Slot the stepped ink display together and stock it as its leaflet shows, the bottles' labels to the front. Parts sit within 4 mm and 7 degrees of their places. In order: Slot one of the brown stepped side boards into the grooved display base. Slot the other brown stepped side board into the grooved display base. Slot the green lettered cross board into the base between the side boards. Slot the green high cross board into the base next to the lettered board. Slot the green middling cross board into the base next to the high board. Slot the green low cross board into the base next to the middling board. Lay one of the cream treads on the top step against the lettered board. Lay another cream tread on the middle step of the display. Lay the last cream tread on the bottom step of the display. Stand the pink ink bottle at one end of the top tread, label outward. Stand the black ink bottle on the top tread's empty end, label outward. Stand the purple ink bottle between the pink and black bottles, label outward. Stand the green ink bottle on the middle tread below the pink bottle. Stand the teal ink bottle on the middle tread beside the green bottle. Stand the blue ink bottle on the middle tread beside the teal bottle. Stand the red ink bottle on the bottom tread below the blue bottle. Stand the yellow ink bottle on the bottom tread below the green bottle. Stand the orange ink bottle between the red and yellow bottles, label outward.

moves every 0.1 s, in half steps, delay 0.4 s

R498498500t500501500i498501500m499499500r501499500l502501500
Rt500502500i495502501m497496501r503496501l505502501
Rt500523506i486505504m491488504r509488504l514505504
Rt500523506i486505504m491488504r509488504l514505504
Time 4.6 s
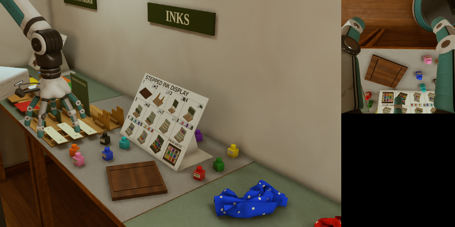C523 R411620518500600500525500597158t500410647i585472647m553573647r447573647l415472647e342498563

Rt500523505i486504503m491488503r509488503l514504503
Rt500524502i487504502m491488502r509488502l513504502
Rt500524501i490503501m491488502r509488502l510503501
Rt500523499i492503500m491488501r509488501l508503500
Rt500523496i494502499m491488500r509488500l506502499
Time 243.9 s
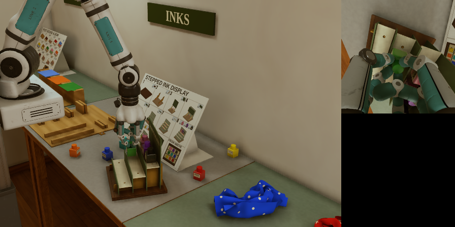C523 R466655552500600498594500467024t500475646i516495648m488483593r491512648l485494647e417503551

hold
Ri506498500r496505500l494498500
hold
Ri506498500r496505500l494498500
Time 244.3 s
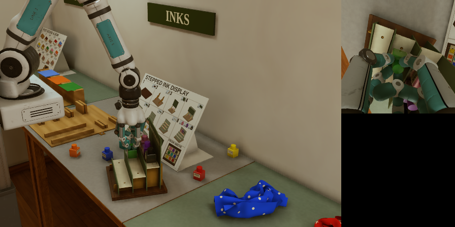C523 R466657552500600498594500467024t500475646i516495648m488483593r491512648l485494647e419504552

Ri506498500r496505500l495498500
Ri503499500r498503500l497500500
Rr499502499
hold
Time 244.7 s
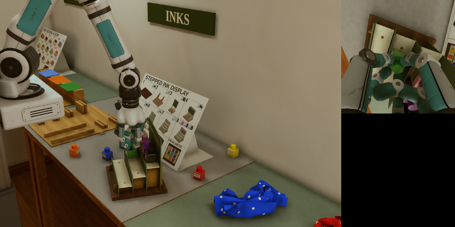C523 R466657552500600498594500467027t500475646i519494647m488483593r489515648l481493647e419504552

Ri500500499
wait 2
R496484498
R493466498
R490448498
R489442499
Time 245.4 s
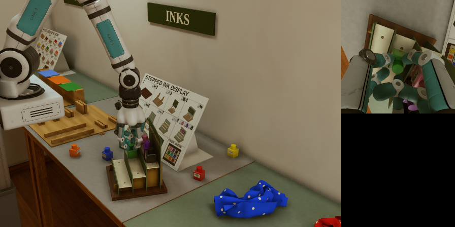C523 R466657552500600498594500467030t500475647i523493647m488483593r486519647l477493647e419504552

R487460513500508500500
R488486530499516498500
R492502540499520498500
R493508542500522497500
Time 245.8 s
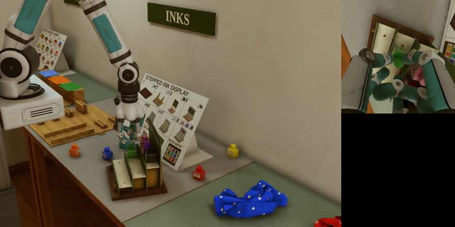C523 R465650552500600498594499467030t500475647i523493646m488483593r486519647l477493647e412501551

R492512540500522497500
R490514539502520499500
R489514540502522499500
R490516544500524497500
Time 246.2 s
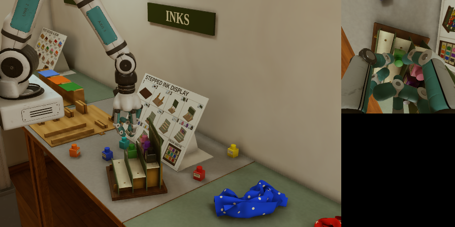C523 R463646558501600497591498458030t500475647i523493646m488483593r486519647l477493647e407498553

R486522563499532496500
R483528581499540496500
R479532592501548494500
R477536596502550493500
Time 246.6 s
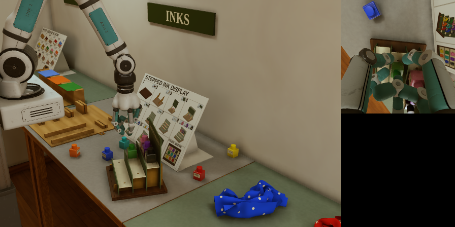C523 R461649567502600497583497444030t500475647i523493646m488483593r486519647l477493647e408499557

R478534593503550495500
R481530585503546495500
R486522563502534496500
R490514539503522497500
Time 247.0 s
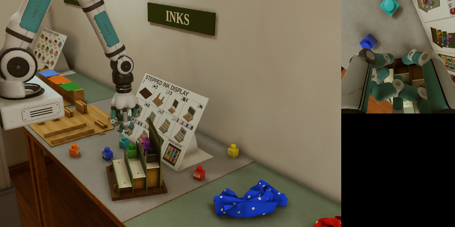C523 R458655583504600495563494423030t500475647i523493646m488483593r486519647l477493647e412502567

R495506517503512497500
hold
hold
hold
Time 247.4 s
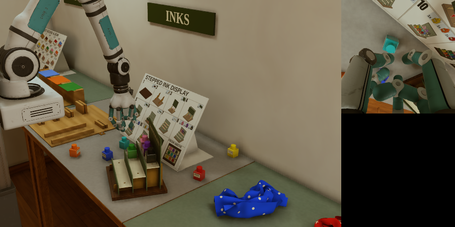C523 R454662602507600494535492407030t500475647i523493646m488483593r486519647l477493647e414507579

hold
R496512498
R493526498
R492540499
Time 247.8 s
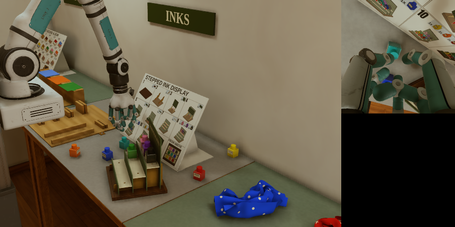C523 R453663604507600495530493405030t500475647i523493646m488483593r486519647l477493647e415508581

R492548499
R494542499
R497530497
R499514496
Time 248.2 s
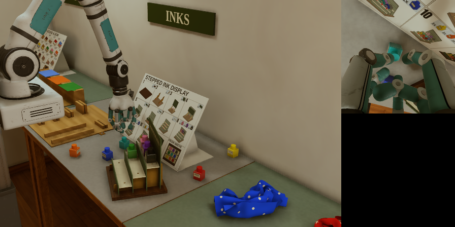C523 R453665604507600495530493405030t500475647i523493646m488483593r486519647l477493647e416510582

hold
hold
hold
hold
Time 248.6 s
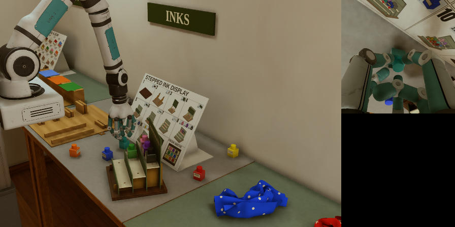C523 R452675605507600495530493405030t500475647i523493646m488483593r486519647l477493647e422516587

Ri494502500r504495500l506502500
hold
Ri494502500r504495500l506502500
Ri494502500r504495500l504501500
hold
Ri495501499r502497499
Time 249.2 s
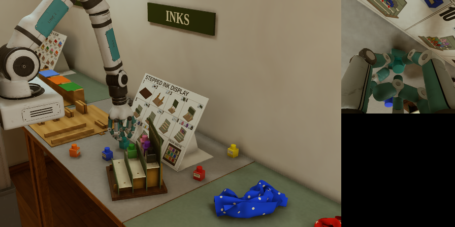C523 R452675604507600495530493405030t500475647i522493646m488483593r486518647l478493647e422516587

Ri493501499r503495498l502501499
Ri492502498r505494497l504501498
Ri491502497r506493496l505502497
R499500498i490503495r507492494l506502496
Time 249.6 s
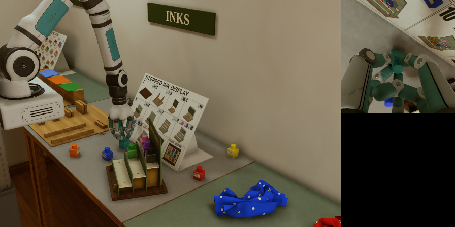C523 R452675604507600495530493405025t500475646i516495648m488483593r490513648l483494647e422516587

Rl506503496
Ri491503495r507492494l507503496
R499498498
R499490498
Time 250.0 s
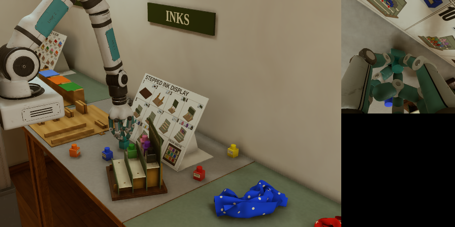C523 R452675604507600495530493405025t500475646i515495649m488483593r491512648l484495647e422516587

R499480498
R500466497
R500456497
R499460496
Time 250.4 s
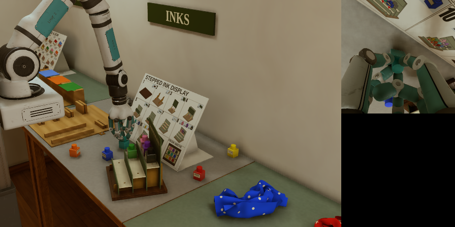C523 R452675605507600495530493405024t500475646i516494648m488483593r492512647l484495646e422516587

R500472497
R500486497
hold
hold
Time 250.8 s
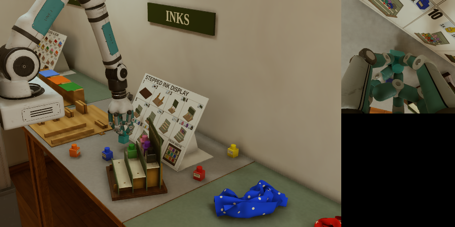C523 R452667605508600495530493405024t500475646i516494649m488483593r492512646l485495646e418511584

R503490485501496502500
R506480467501490502500
R513464443501480502500
R518452424501472502500
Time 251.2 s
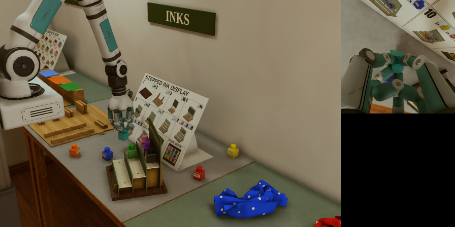C523 R452665605507600495530493405024t500475646i516494649m488483593r492512646l485495646e415509582

R520444411503468500500
R521440405503466500500
R521440403503466500500
R521440403501464502500
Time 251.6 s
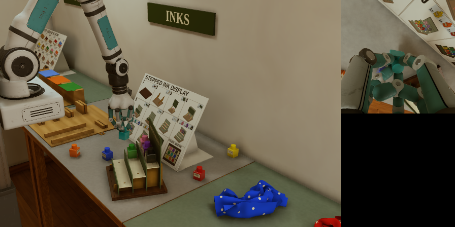C523 R454659596507600497540494409024t500475646i516494649m488483593r492512646l485495646e414506576

R523440404500464500500
R523440404502464499500
R523440404502464499500
R524446403502464499500
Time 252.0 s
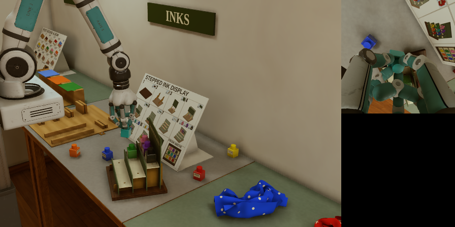C523 R459647576507600501562497421024t500475646i516494649m488483593r492512646l485495646e405498561

R525476405502464499500
R520514411500468500500
R514556442499478498500
R507582474499490498500
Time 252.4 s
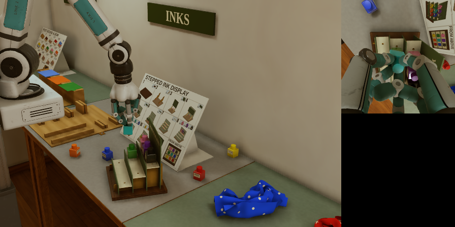C523 R464634555507600505580497440024t500475646i516494649m488483593r492512646l485495646e395494551

R502574493
R500548500
R498520501
R497504500
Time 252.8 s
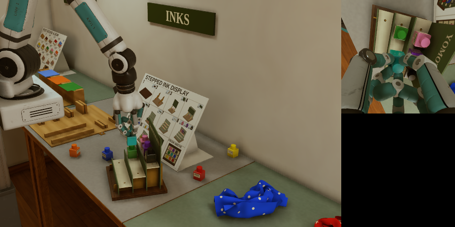C523 R468640540507599508590497457024t500475646i516494649m488483593r492512646l485495646e400496546

hold
hold
R500508500
R501518502
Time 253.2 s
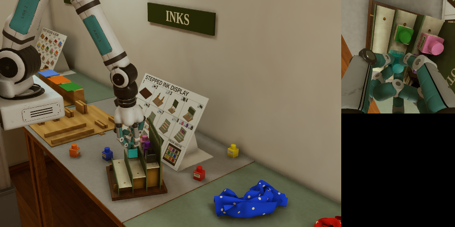C523 R468649540506600507590497457024t500475646i516494649m488483593r492512646l485495646e411500544

R504526502500502500500
R506528501
R503524500500502500500
R503516500
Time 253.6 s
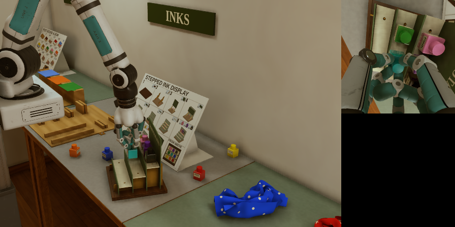C523 R468650540507600507590497457024t500475646i516494649m488483593r492512646l485495646e412500544

hold
hold
hold
hold
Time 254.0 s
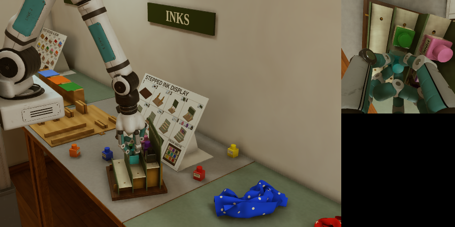C523 R469656540506600507590497456024t500475646i516494649m488483593r492512646l485495646e417503543

hold
Ri505498500r496505500l494498500
Ri506498500
Ri506498500l494498500
Rr496505500l494498500
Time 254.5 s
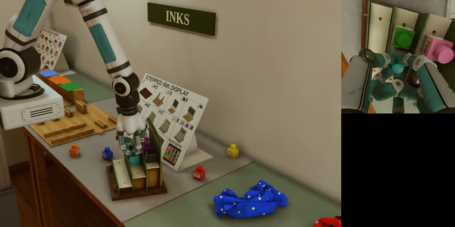C523 R469657540507600507590497456024t500475646i516494649m488483593r492512646l485495646e418504543

Ri502500499r496505500l496499500
Rr497503500l498500501
Rl500500501
hold
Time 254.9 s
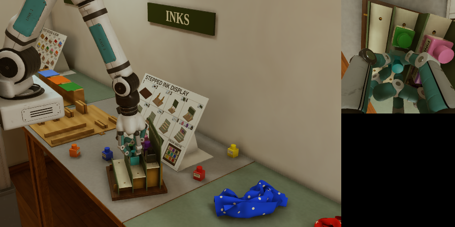C523 R469657540507600507590497456027t500475646i521492648m488483593r489516646l480493646e418504543

hold
R496484498i501501499
R493468498
R490450498
R487442500
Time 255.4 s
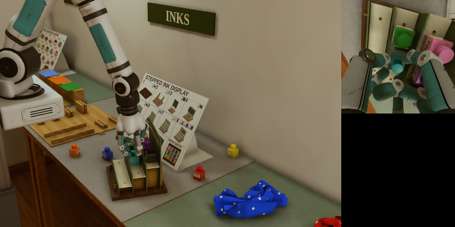C523 R469657540507600507590497456031t500475647i522492647m488483593r485520646l476492647e418504543

R483458511498494501500
R479480525498490504500
R477498532498488504500
R477506535497486503500
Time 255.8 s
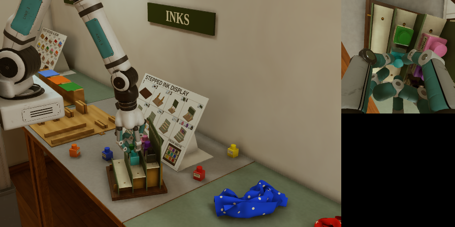C523 R468650540507600507590497456031t500475647i523493646m488483593r485520646l477492647e412501544

R475508533497486503500
R475510533497486503500
R475510533498486504500
R473512537498484504500
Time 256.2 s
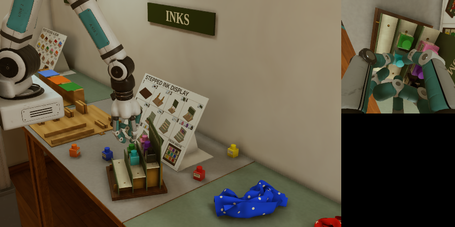C523 R464645544505600506592498462031t500475647i523493646m488483593r485520646l477492647e405498547

R465516549497480505500
R457520558497476505500
R455522565497474505500
R454524563498474507500
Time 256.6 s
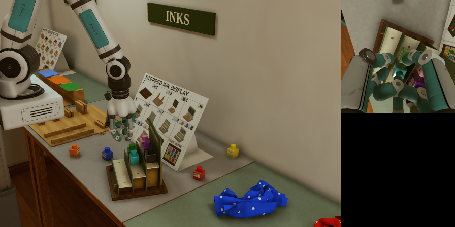C523 R459647552502600504596499472031t500475647i523493646m488483593r485520646l477492647e405497550

R457522558498476507500
R462522552498478507500
R465526549499478506500
R467532545499482506500
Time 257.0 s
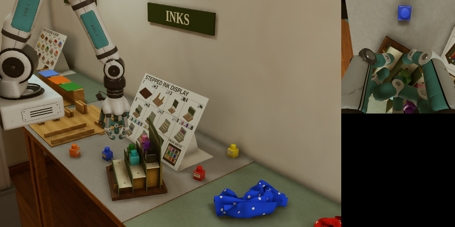C523 R450651564498600500599502489031t500475647i523493646m488483593r485520646l477492647e406498555

R476530530499488506500
R489526514500492503500
R495514504
R499504498
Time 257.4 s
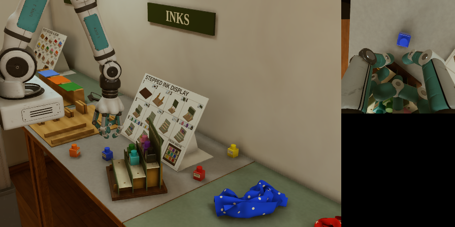C523 R441657576493600497600507506031t500475647i523493646m488483593r485520646l477492647e410500563

hold
hold
R500512497
R500526497
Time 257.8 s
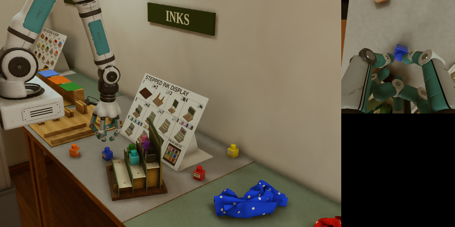C523 R438663581491599496599510513031t500475647i523493646m488483593r485520646l477492647e414504569

R500542497502498499500
R500548497502496499500
R499542496
R497528497
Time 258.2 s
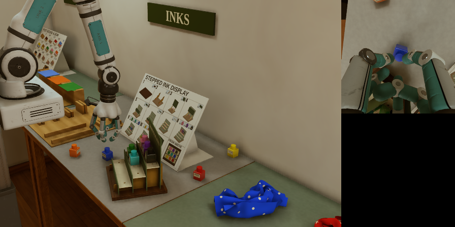C523 R438664581491600496599509513031t500475647i523493646m488483593r485520646l477492647e415505569

R497514497
hold
hold
R499498498
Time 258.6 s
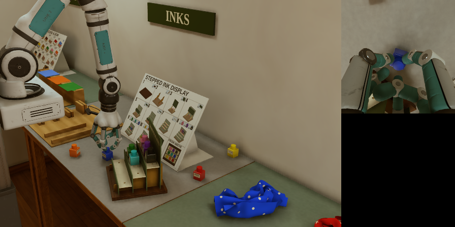C523 R438673580491600496598509515031t500475647i523493646m488483593r485520646l477492647e424511573

Ri494501500r504495500l506502500
hold
Ri494502500r504495500l506502500
Ri494502500r504495500l504501500
Rr503496500
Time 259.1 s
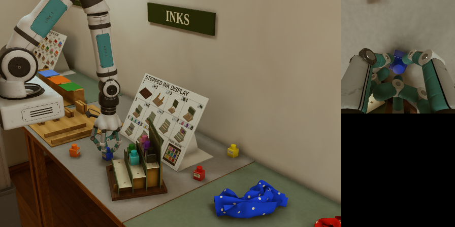C523 R438675580492600496599509515031t500475647i523493646m488483593r485520646l477492647e426513574

Ri496501500
Ri494502499r503495499l502501499
Ri492503498r504494498l503502498
Ri491504497r505493498l505502498
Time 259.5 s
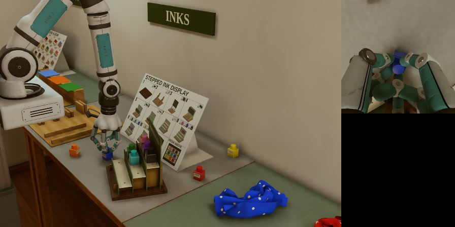C523 R438675580492600496599509515026t500475647i517494647m488483593r490514647l483494647e426513574

Ri490504494r506492496l506502497
Ri491504494r507492494
Ri492504495r507493495l507503496
hold
R499498498
R500490500
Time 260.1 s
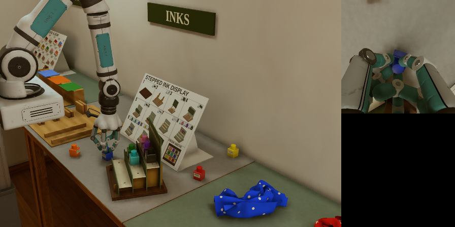C523 R438675580492600497599509515025t500475646i515495649m488483593r490512648l484495647e426513574

R502480499
R500466497
R499456498
R499462498
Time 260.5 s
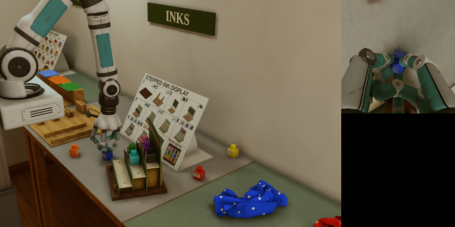C523 R438675580492600496599509515024t500475646i516495648m488483593r491512648l485495647e426513574

R497474497
R500486497
hold
hold
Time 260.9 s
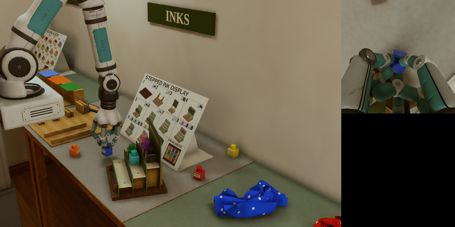C523 R438668581492600497599509515024t500475646i516495648m488483593r492512648l485495646e420508571

hold
R500482497
R502464490500502500500
R513444474500508500500
